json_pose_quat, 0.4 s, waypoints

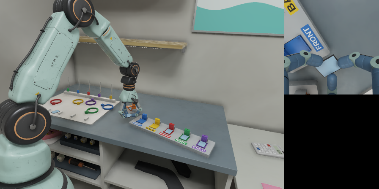R 402 -157 51, -4 0 -100, -24 97 1, 30, tips 0 -25 133, 17 10 132, -20 12 132. Base. Camera -365 -470 487, 89 28 -35, 31 -95 4
{"arm": {"position": [0.402, -0.157, 0.051], "rotation": [0.020, 0.120, -0.993, -0.003], "gripper": 0.030, "thumb": [0.000, -0.025, 0.133], "index": [0.017, 0.010, 0.132], "middle": [-0.020, 0.012, 0.132]}, "base": [0.000, 0.000, 0.000]}

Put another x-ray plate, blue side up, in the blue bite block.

{"arm": {"position": [0.427, -0.214, 0.039], "rotation": [0.028, 0.100, -0.995, -0.001], "gripper": 0.015, "thumb": [0.000, -0.021, 0.131], "index": [0.016, 0.009, 0.130], "middle": [-0.017, 0.008, 0.130]}, "base": [0.001, 0.000, 0.000]}
